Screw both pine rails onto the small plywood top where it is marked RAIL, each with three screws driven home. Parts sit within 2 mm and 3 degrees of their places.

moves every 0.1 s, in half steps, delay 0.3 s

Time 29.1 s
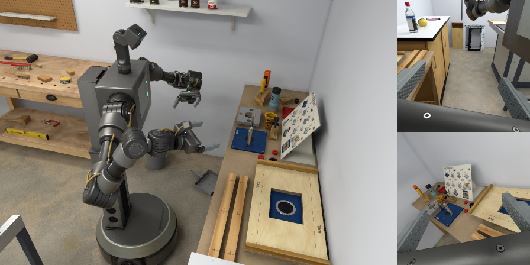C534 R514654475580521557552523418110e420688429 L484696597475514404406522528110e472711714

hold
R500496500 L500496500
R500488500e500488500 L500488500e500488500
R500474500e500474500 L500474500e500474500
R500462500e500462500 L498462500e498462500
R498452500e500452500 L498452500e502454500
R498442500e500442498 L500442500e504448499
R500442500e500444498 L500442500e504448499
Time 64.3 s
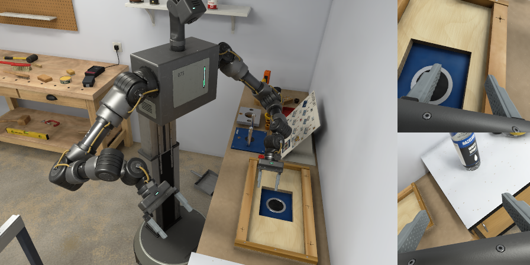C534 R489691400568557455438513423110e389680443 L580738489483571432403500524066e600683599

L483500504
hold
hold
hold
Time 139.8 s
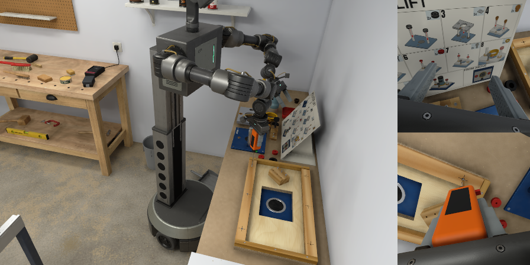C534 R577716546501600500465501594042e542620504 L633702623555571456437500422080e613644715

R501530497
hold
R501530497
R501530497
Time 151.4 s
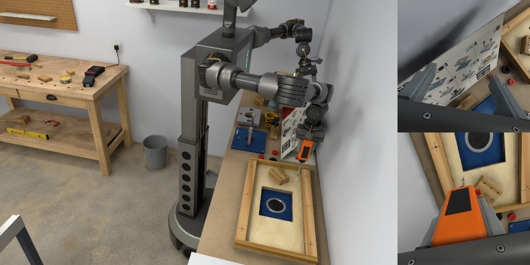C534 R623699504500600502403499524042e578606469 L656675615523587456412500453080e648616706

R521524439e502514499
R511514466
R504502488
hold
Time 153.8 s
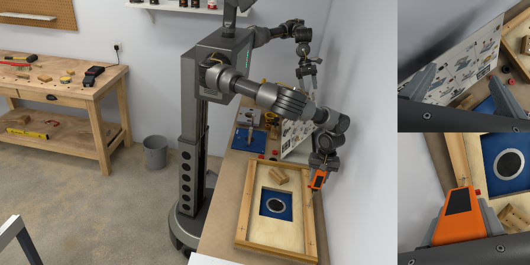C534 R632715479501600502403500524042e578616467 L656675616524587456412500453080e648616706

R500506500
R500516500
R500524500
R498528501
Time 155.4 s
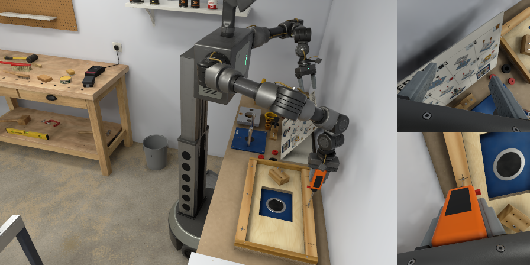C534 R632716480500600501403500524042e579618468 L655675616524586456412500453080e648616706

hold
R501534497
R499536498
hold
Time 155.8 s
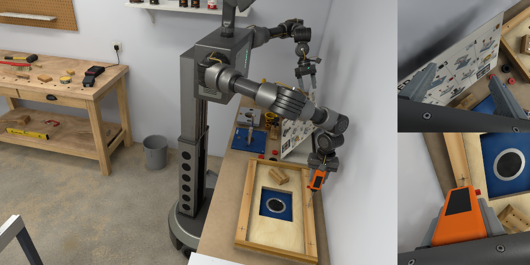C534 R631717480500600501403500524042e579618468 L655675616524586456412500453080e648616706

hold
hold
R501534497
R501536497
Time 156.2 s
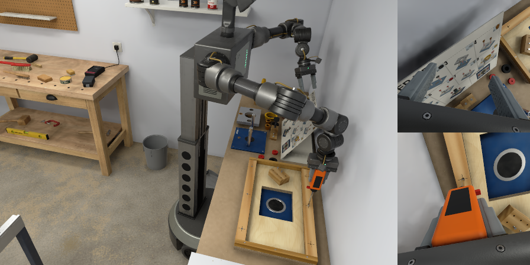C534 R631717480501600501403500523042e579618468 L655675616524586456412500453080e648616706

hold
R499534498504502499500
hold
R501536497
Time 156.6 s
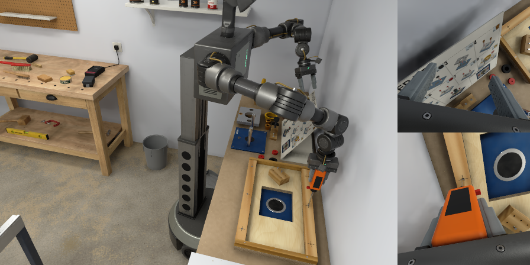C534 R632718480500600501403500523042e580618468 L655675616524586456412500453080e648616706

hold
R499536498
hold
hold
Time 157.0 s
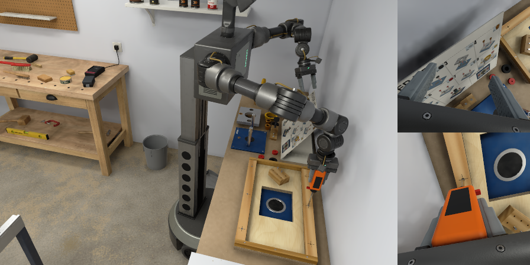C534 R632718480500600501403500523042e580619468 L655675616524586456412500453080e648616706

R501536497
hold
R501536497
R499536498
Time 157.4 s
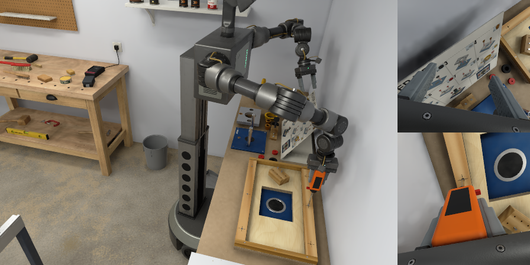C534 R631718480501600501403500523042e579619468 L655675616524586456412500453080e648616706

R499536498
R499536498
R501536497
R501536497
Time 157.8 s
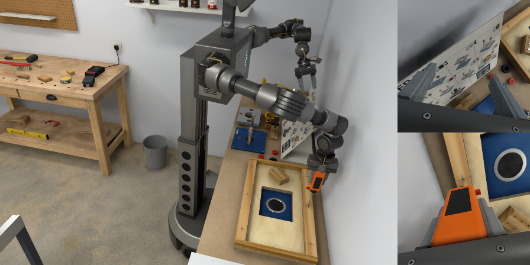C534 R631719480500600501403500523042e580619468 L655675616524586456412500453080e648616706

hold
R499536498
R499536498
R499536498
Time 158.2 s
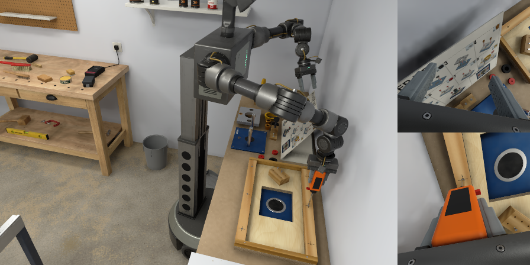C534 R632719480500600501403500523042e580619468 L655675616524586456412500453080e648616706

hold
R501536497
R501536497
hold
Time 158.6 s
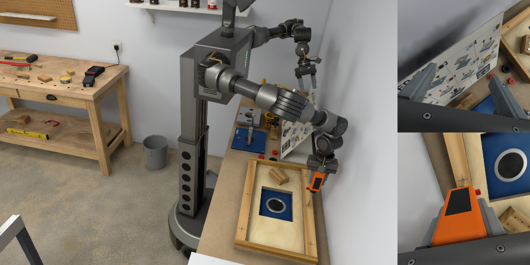C534 R631719480501600501403500523042e580620468 L655675616524586456412500453080e648616706

R499536498
R499536498
hold
R501536497
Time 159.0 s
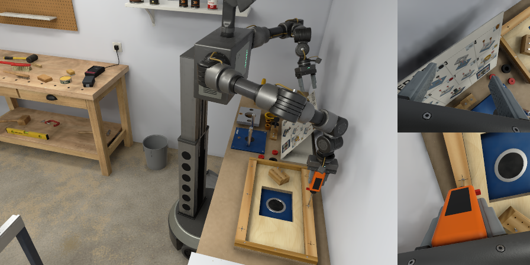C534 R632720480500600501403500523042e580620468 L655675616524586456412500453080e648616706

hold
hold
hold
R499516498
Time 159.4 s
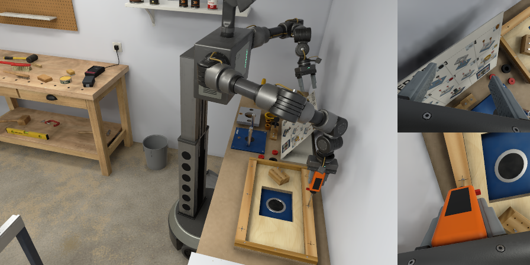C534 R631720480500600501402500522042e580620468 L655675616524586456412500453080e648616706

R499496498
R502472499
R499450504
R492428524
R481422547
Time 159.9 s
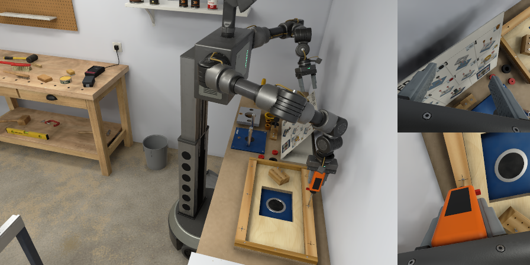C534 R631720480501600501403500523042e579619468 L655675616524587456412500453080e648616706

R473422571
R468430588e498450507
R462446603e507460514
R459462610e519474523
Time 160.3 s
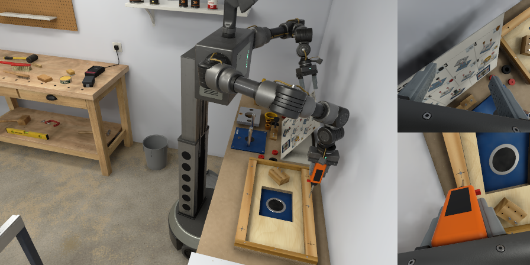C534 R630708484501600503403501524042e577612466 L656675615523587456412500453080e648616706

R456488615e530494530
R456514615e541510538
R460536608e547530543
R465546598e548536544
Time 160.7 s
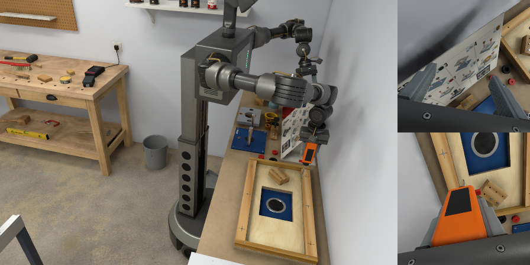C534 R623697503501600502403501524042e577605468 L656675615523587456412500453080e648616706

R472542576e539532539
R478530552e528524530
R489514527e514512516
hold
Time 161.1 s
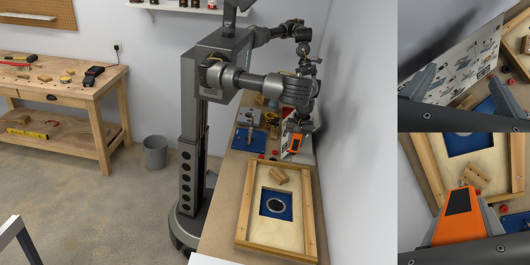C534 R615702525501600502403501524042e586609476 L656675616524587456412500453080e648616706

R498498501
hold
hold
R497514499
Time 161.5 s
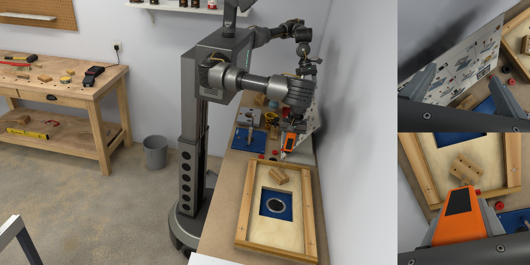C534 R613706532501600502403500524042e590612480 L656675616523587456412500453080e648616706

R495528498
R495532498
R497522499
R498516501
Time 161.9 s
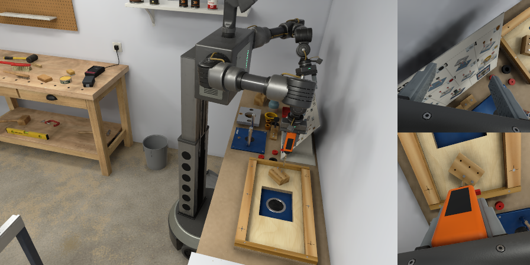C534 R613707532501600503403500524042e590613480 L656675615523587456412500453080e648616706

R500514500
R500510500
R498510501
hold
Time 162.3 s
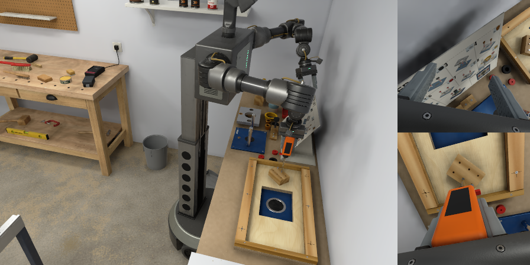C534 R612713532501600503403500524042e590617480 L656675615523587456412500453080e648616706

hold
hold
hold
hold
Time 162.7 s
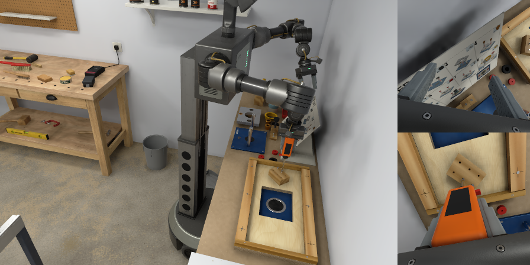C534 R612714532501600502403501524042e590618480 L656675616524587456412500453080e648616706

hold
R497482499
R499458498
R502434499
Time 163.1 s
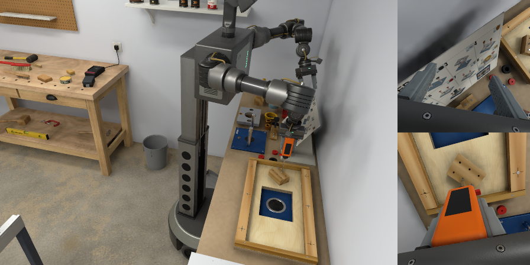C534 R612714532501600502403501524042e590618480 L656675616524587456412500453080e648616706

R504428499
R521438499e494448502
R545458496e505466515
R578488493500498500500e518488526
